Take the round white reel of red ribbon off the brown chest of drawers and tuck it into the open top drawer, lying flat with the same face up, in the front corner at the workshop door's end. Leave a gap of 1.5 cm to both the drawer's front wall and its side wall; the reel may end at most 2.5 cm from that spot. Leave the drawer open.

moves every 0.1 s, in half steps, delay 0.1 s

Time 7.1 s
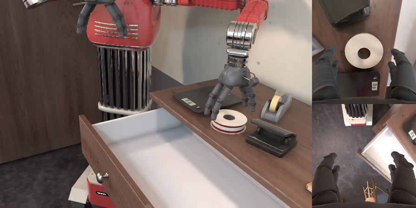C526 R457557509500600500596500474126t518426647i518574647m482574647r482426647e391532545 L561607468500600500409500458126t518573647i518427647m482427647r482573647e589534544

L501536503t500496500i500504500m500504500r500495500
L501528503t500497500i500504500m500504500r500496500
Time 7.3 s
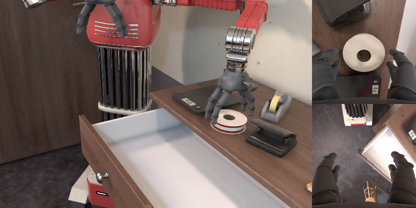C526 R457558509500600500596500474126t518426647i518574647m482574647r482426647e391532545 L561612468500600500409500458122t518569647i518431647m482431647r482569647e588535544

L501512503t500497500i500504500m500504500r500496500
Lt500497500i500504500m500504500r500496500
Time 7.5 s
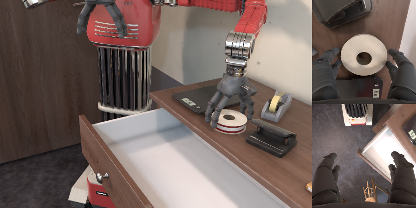C526 R457558509500600500596500474126t518426647i518574647m482574647r482426647e391532545 L561614468500600500409500458117t518567647i518434647m482434647r482566647e588536543

L500496500t500497500i500504500m500504500r500496500
Lt500497500i500504500m500504500r500496500
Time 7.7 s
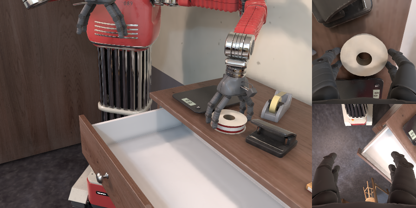C526 R457558509500600500596500474126t518426647i518574647m482574647r482426647e391532545 L561615468500600500409500458113t518565647i518436647m482436647r482563647e588536543

Lt500497500i500504500m500504500r500496500
Lt500497500i500504500m500504500r500496500
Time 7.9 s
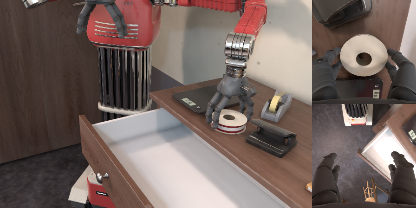C526 R457558509500600500596500474126t518426647i518574647m482574647r482426647e391532545 L561615468500600500409500458108t518563647i518439647m482439647r482561647e588536543

Lt500497500i500499500m500504500r500496500
Lt500497500m500504500r500501500
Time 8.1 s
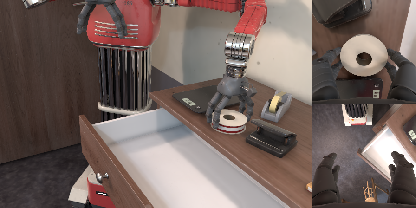C526 R457558509500600500596500474126t518426647i518574647m482574647r482426647e391532545 L561615468500600500409500458105t518561647i518440647m482441647r482560647e588536543

Lt500497500m500499500
Lt500500499m500501500r500499500
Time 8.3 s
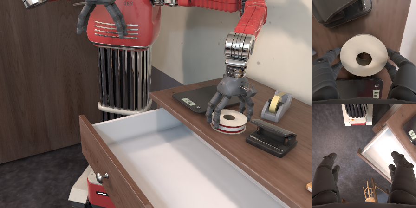C526 R457558509500600500596500474126t518426647i518574647m482574647r482426647e391532545 L561615468500600500409500458105t518559647i518438647m482441647r482561647e588536543

Lt500498501i500506501m500507501r500492501
Lt500495501i500510501m500512501r500489501
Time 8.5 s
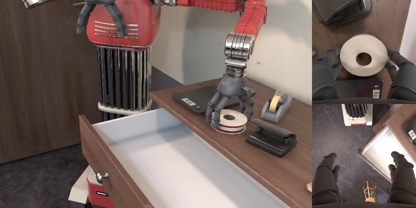C526 R457558509500600500596500474126t518426647i518574647m482574647r482426647e391532545 L561615468500600500409500458105t518559646i518438647m482441647r482560647e588536543

L501494503m500511501
L499476502
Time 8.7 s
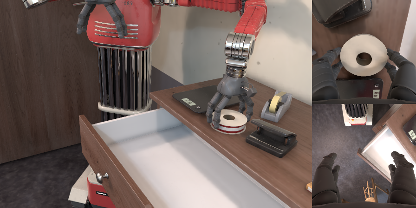C526 R457558509500600500596500474126t518426647i518574647m482574647r482426647e391532545 L561615468500600500409500458102t518559647i518441647m482442647r482559647e588536543

L495456502501498498500i500507501m500509501
L474438503501490498500
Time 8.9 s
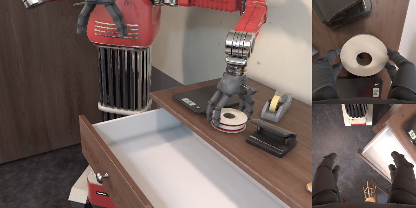C526 R457558509500600500596500474126t518426647i518574647m482574647r482426647e391532545 L561612468500600500409500458102t519559647i518441647m482442647r482559647e588536543

L448434506500482500500
L420452510500476500500
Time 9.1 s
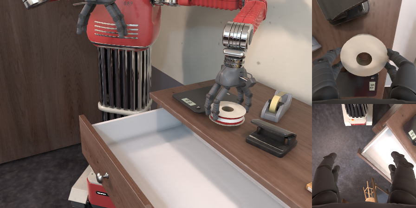C526 R457558509500600500596500474126t518426647i518574647m482574647r482426647e391532545 L557606468500600500411500454102t519559647i518441647m482442647r482559647e588534543

L398472513500472500500
L389490513500470500500
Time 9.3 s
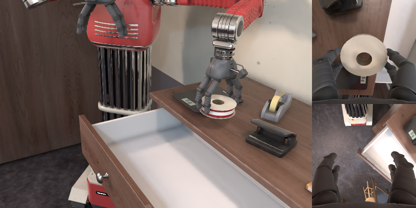C526 R457558509500600500596500474126t518426647i518574647m482574647r482426647e391532545 L548601469500600500416501446102t519559647i518441647m482442647r482559647e587533542

L383494512500466500500e459488460
L387498514500466500500e454488458
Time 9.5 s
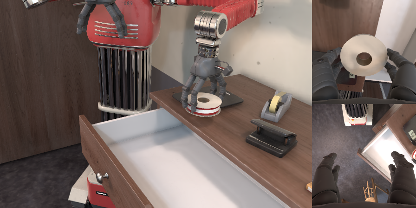C526 R457558509500600500596500474126t518426647i518574647m482574647r482426647e391532545 L536601470501600500422500437102t519559647i518441647m482442647r482559647e584532538

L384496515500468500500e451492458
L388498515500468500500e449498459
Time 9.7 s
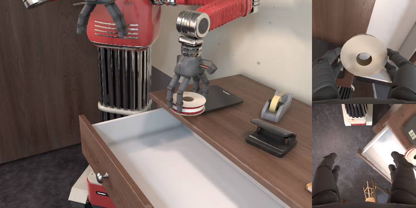C526 R457558509500600500596500474126t518426647i518574647m482574647r482426647e391532545 L524601472501600500431501428102t519559647i518441647m482442647r482559647e579531534

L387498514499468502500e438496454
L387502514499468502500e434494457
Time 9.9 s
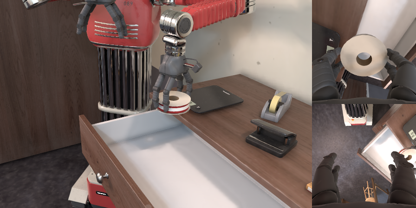C526 R457558509500600500596500474126t518426647i518574647m482574647r482426647e391532545 L513601473501600500439501420102t519559647i518441647m482442647r482559647e573530529

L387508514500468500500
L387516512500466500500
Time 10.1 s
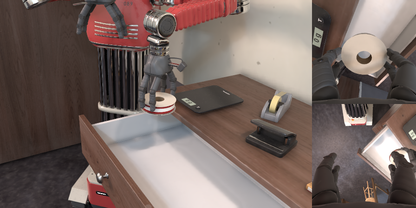C526 R457557509500600500596500474126t518426647i518574647m482574647r482426647e391532545 L501602474501600500449501414098t519557647i518443647m482445647r482555647e567530525

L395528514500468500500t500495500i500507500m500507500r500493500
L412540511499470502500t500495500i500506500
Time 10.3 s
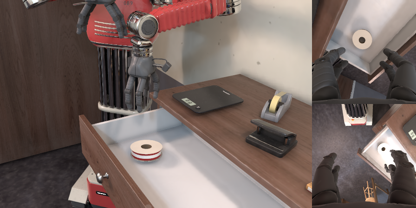C526 R457558509500600500596500474126t518426647i518574647m482574647r482426647e391532545 L489604475501600501459501409091t518554648i518447648m482451648r482550648e558530520

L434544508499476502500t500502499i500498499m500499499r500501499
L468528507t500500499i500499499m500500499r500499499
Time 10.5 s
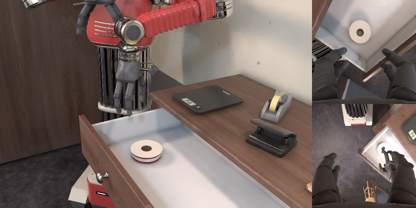C526 R456558509500600500596500474126t518426647i518574647m482574647r482426647e391532545 L480609476501600501469501405084t518551647i518451648m482454647r482547647e551532517

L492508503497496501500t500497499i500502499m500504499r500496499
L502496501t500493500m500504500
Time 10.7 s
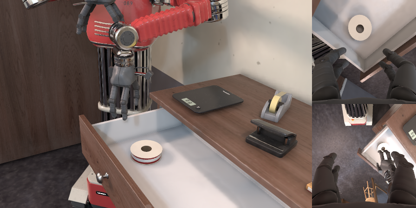C526 R456558509500600500596500474126t518426647i518574647m482574647r482426647e391532545 L478612477501600501472501404087t518552647i518449647m482453647r482547647e547534516

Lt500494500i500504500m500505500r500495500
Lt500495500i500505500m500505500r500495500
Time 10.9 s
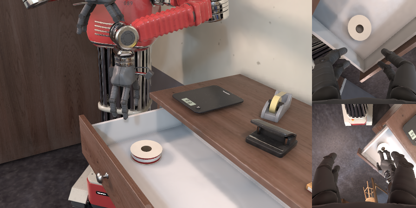C526 R457557509500600500596500474126t518426647i518574647m482574647r482426647e391532545 L478611477500600500473500404080t518548647i518452647m482456647r482544646e547534516

Li500505500m500505500r500495500
Lt500502500i500499500m500495500r500505500
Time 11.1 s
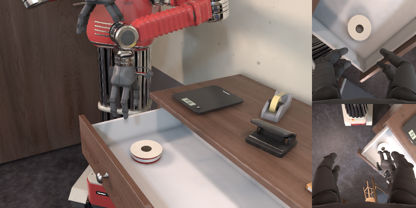C526 R457558509500600500596500474126t518426647i518574647m482574647r482426647e391532545 L478611476500600500472500404074t518545647i518455647m482459647r482541646e547534516

Lt500506500i500494500m500489500r500510500
Lt500509500i500490500m500486500r500513500
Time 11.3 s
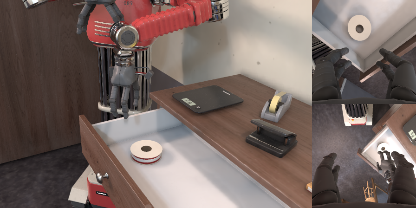C526 R457558509500600500596500474126t518426647i518574647m482574647r482426647e391532545 L478611476500600500472500404075t518546647i518455647m482457647r482543647e547534516

Lt500511500i500489500m500487500r500512500
Lt500511500i500489500m500488500r500512500
